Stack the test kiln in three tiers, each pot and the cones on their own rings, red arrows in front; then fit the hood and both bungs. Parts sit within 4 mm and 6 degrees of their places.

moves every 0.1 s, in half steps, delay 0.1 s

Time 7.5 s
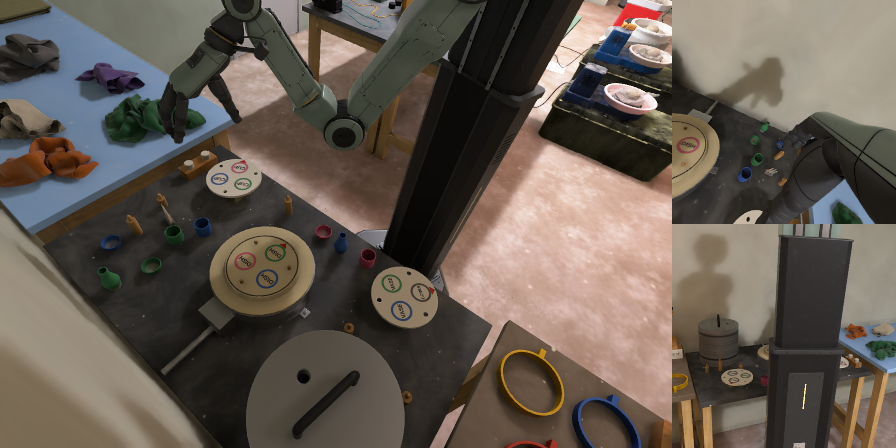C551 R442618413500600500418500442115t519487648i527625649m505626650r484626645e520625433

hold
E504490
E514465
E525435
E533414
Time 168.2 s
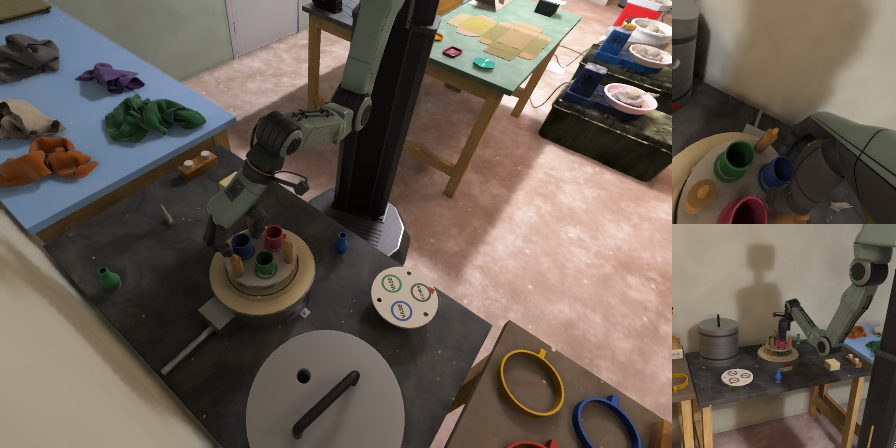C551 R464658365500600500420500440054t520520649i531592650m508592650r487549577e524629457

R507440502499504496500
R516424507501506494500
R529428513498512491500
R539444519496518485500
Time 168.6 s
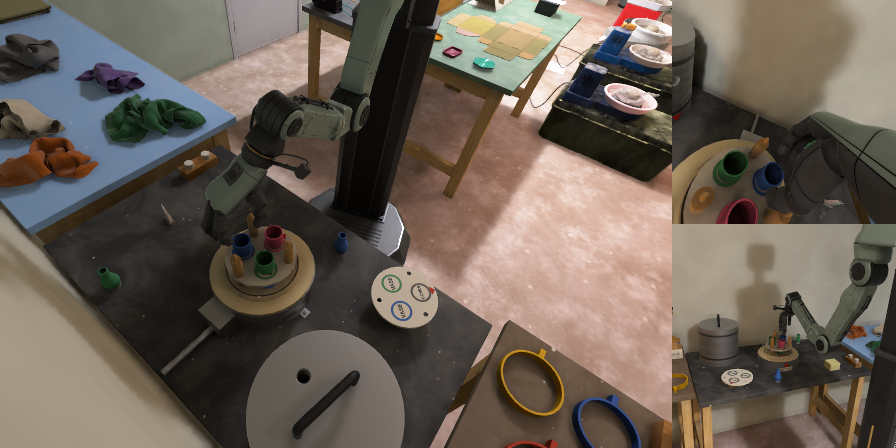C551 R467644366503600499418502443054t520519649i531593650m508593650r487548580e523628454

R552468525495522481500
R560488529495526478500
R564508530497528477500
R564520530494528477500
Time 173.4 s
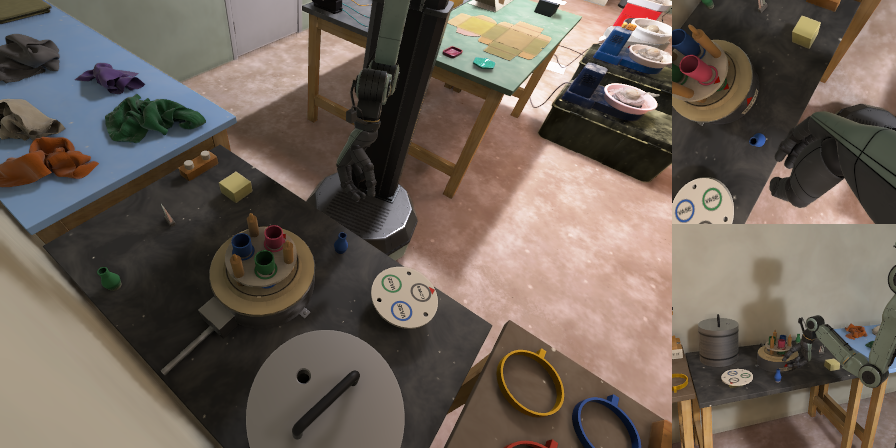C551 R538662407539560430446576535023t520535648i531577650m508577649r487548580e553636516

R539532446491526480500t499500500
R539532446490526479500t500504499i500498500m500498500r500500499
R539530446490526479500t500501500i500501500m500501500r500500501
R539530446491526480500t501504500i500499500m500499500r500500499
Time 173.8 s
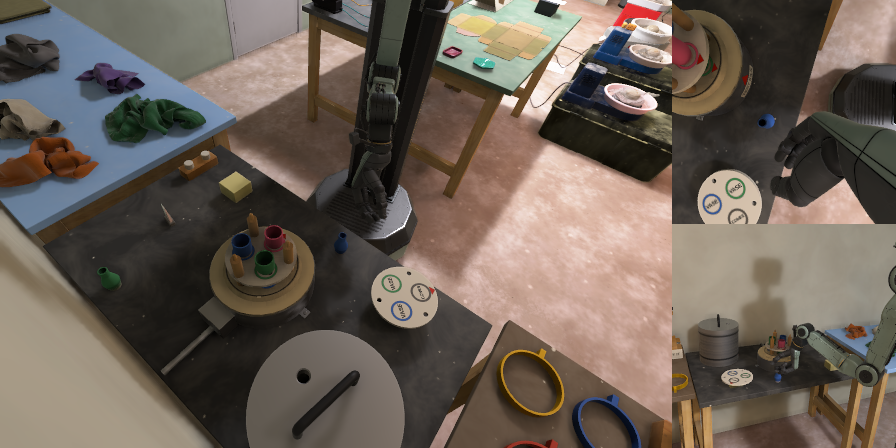C551 R547668394533549419466586539021t519537648i531576650m508577649r487548579e553636512

R541530445491526480500t500499500i500501500m500500501r500500501
R539532446491526480500t500499500
R532534453491522483500
R528540463493518487500
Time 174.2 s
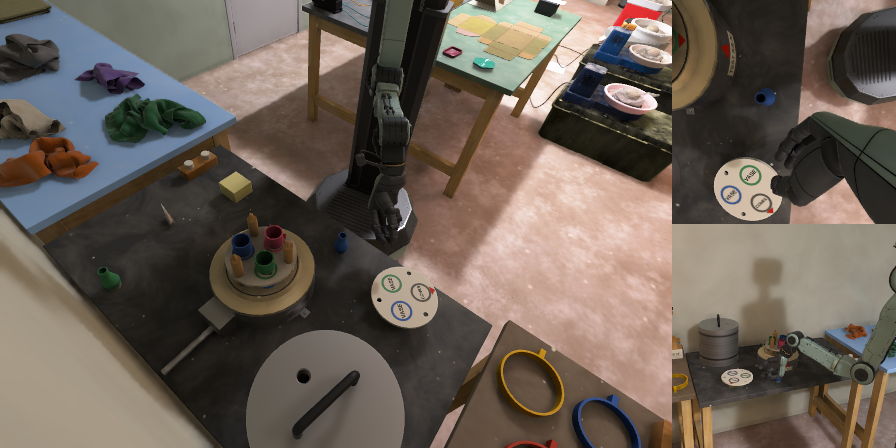C551 R555675382523540411487592538022t519536648i531577650m508577650r487548580e555635507

R518548476496510493500
R507554487499504496500i500499500
R501548493
R499534496
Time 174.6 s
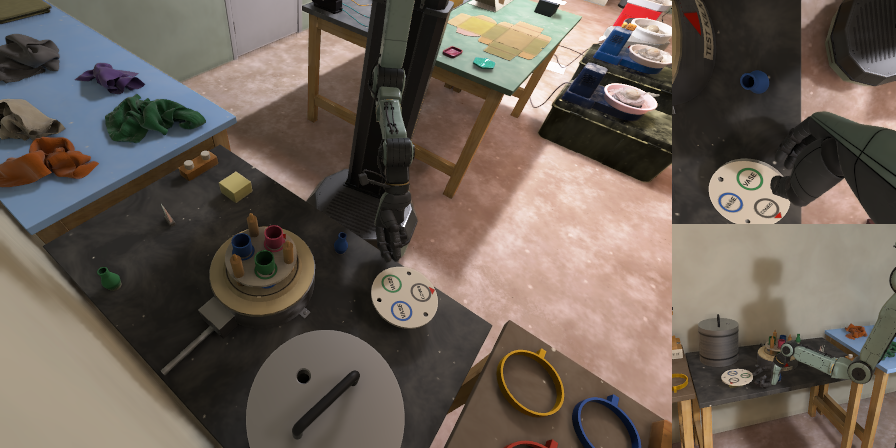C551 R558686377519537409493593537021t519536648i531577650m508577650r487548580e555634504

R499518499
hold
hold
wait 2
R501500490
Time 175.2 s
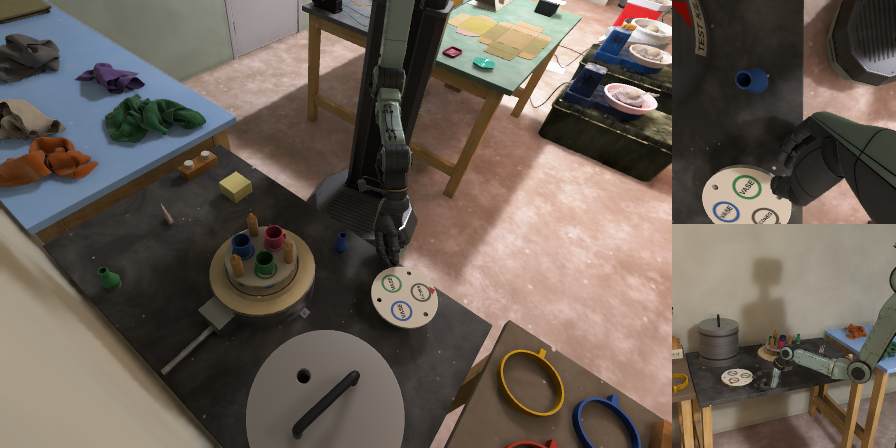C551 R558688377520537409492593537021t519536648i531576650m508577650r487548580e555634504

R501500479
R503502475
R504502473
R506500477
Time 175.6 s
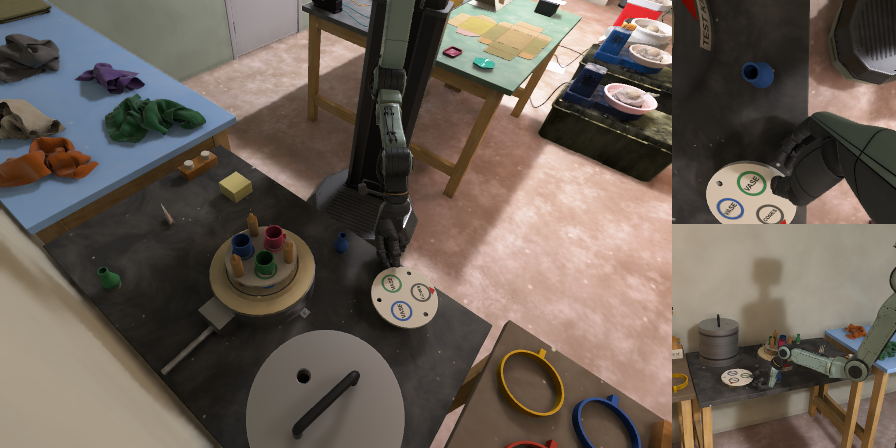C551 R558688373520537409492593537021t519536648i531576650m508577650r487548580e555632499

R504500484i500499500m500497499
R501500490t500503500i500496500m500494499
R501500496
Rt500503500i500496500m500495500
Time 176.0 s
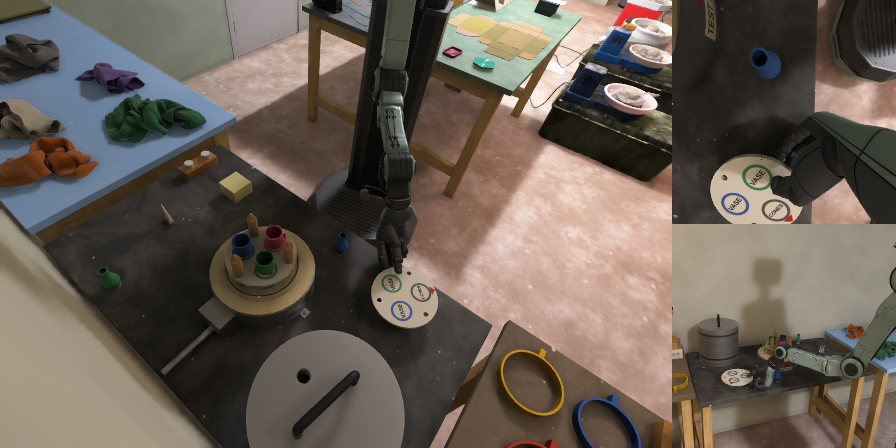C551 R559688369520537409492593537017t520538648i531574650m508572650r487548580e555631496

R500500500t500503500i500496500m500496500
Rt500503500i500496500m500496500
Rt500503500i500495500m500495500
Rt500503500i500495500m500501500
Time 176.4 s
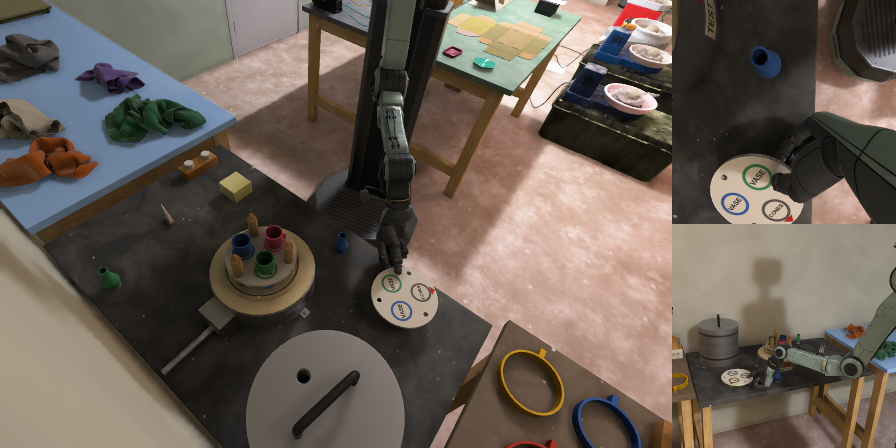C551 R559688369520538409492593537008t520541648i531569650m508568650r487548580e555631496

Rt500503500i500497500
Rt500504499i499498499m500496498r500500499
Rt501513496i498493497m499490497r500500497
Rt502522492i497488495m499487495r500500496
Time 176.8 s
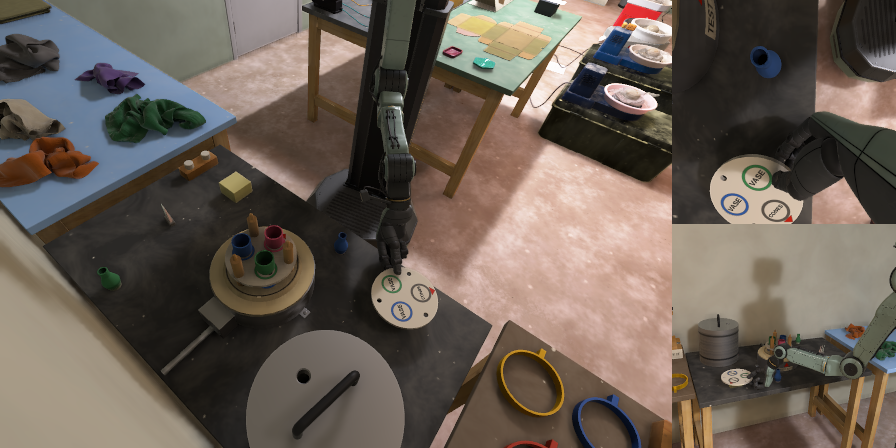C551 R559688369520537409492593537006t520543648i531567650m508568650r487548579e555631496

Rt503524490i497488495m499487494r500500496
Ri498487495m499487494r500500496
R500498500493500499500i498487495r500500497
R500494500486500497500r500500497
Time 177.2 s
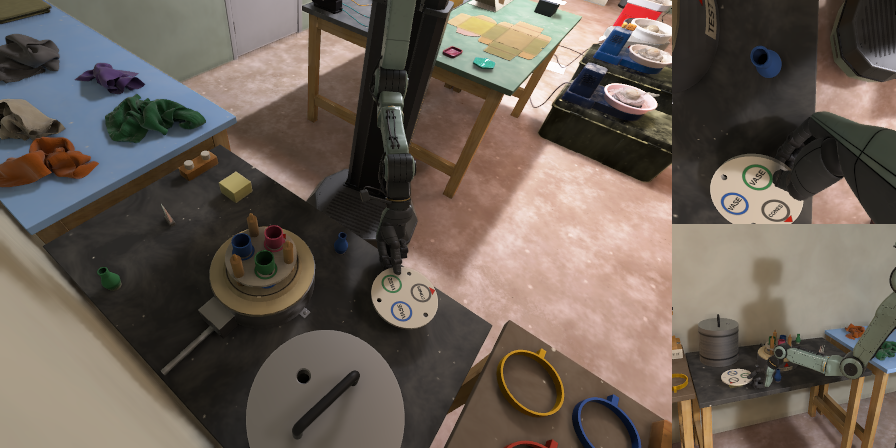C551 R559688369520537409492593536003t520545648i531566650m509566650r487548574e555632497

R500488503479500496500r500501497
R500484503475500494500
R500484503472500494500t502524491i497489496r500501497
R499480501470500493500
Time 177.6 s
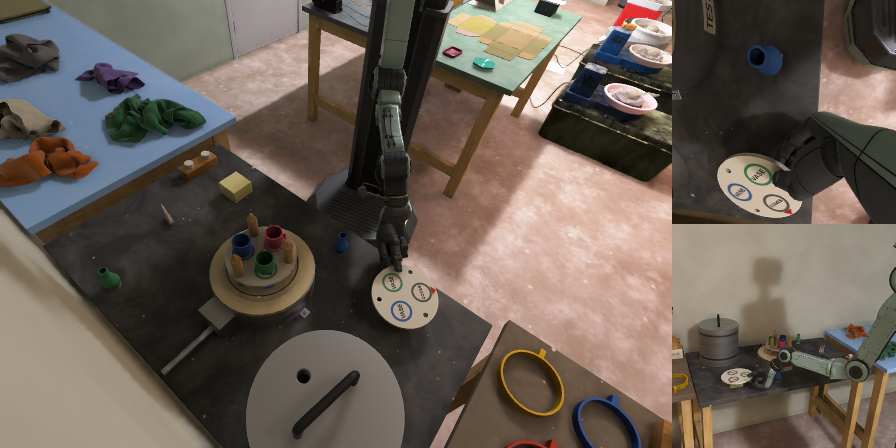C551 R559685369521520404496598520002t520544648i531564649m508564649r487549571e555634505

R499478501470500493500
R499474501470500493500t503527489i499491496m499492496r500502498
R499468501472500494500
R500456500476500496500t503527489i499493497m499493497
